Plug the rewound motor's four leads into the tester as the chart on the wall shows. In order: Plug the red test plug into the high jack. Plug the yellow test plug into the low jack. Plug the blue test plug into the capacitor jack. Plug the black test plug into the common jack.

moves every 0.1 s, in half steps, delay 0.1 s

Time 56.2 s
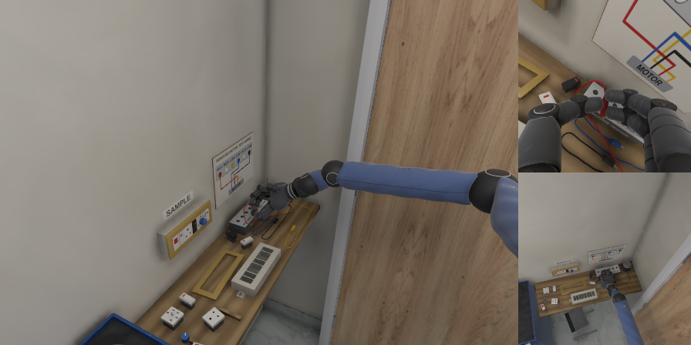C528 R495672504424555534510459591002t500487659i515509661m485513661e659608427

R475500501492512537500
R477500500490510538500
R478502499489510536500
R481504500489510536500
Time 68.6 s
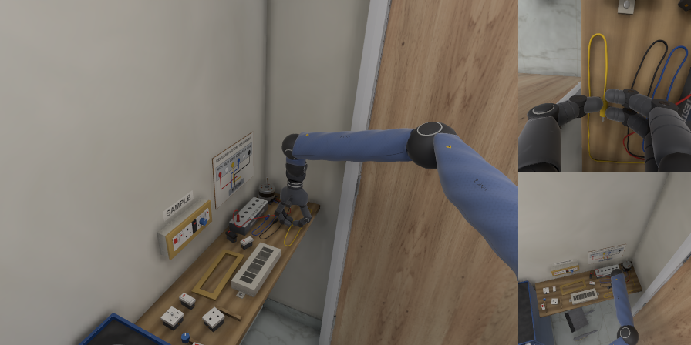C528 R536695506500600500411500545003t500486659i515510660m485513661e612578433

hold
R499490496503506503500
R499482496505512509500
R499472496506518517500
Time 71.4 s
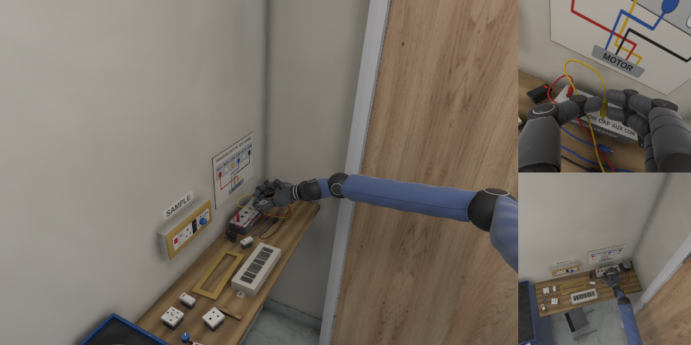C528 R498673519418539542531468590003t500486659i515510660m485513661e661624424

R482504504490508538500
R484506502490506538500
R483506500490504538500
R485510501490504538500t500520486i500485491
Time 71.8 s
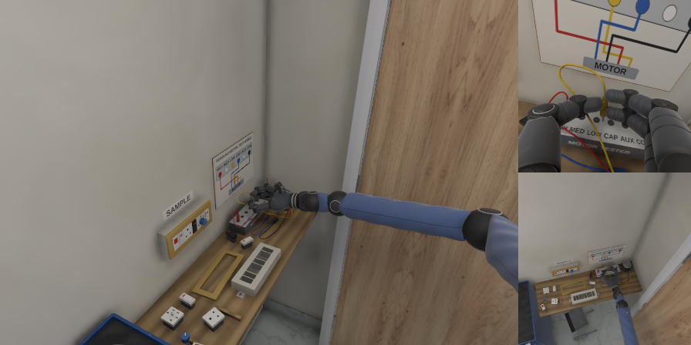C528 R494673521413519545543486589003t500486659i515510660m485513661e660638421

R490512502493502532500e473588473
R493520498496502518500e477570478
R497524497e483538489
R499518496
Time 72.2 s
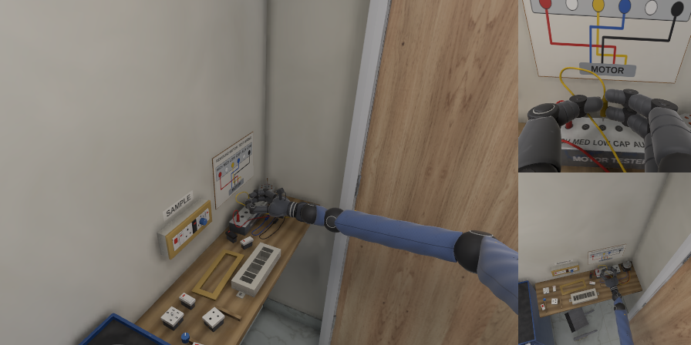C528 R492676522411504545546501589003t500486660i515510660m485513661e656653417

R499512496501500502500
R497506497
hold
hold
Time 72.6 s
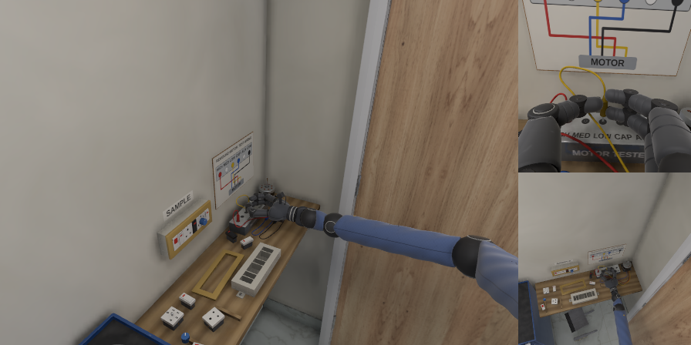C528 R492679522411503546546502589003t500486660i515510660m485513661e655656416

hold
hold
R494498500
R490498502
R486500503
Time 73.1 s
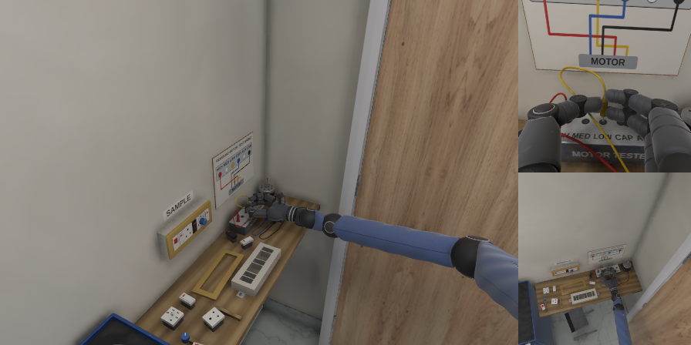C528 R491680522411503546546502589003t500486660i515510660m485513661e655656416

R489502504
R492502503
R496502499
R497504497
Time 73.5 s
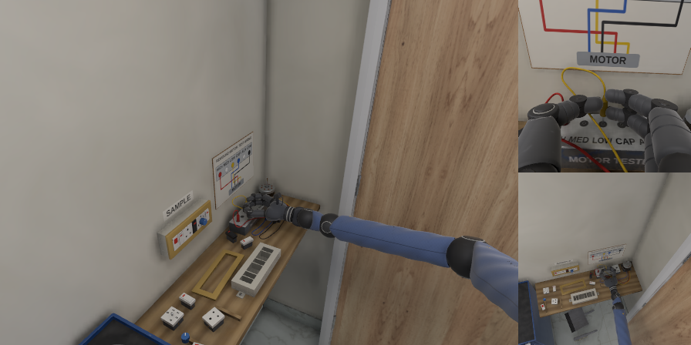C528 R490681523411503546546502589003t500486660i515510660m485513661e652656416

R499506496
R499506498
R499506498
R499506496
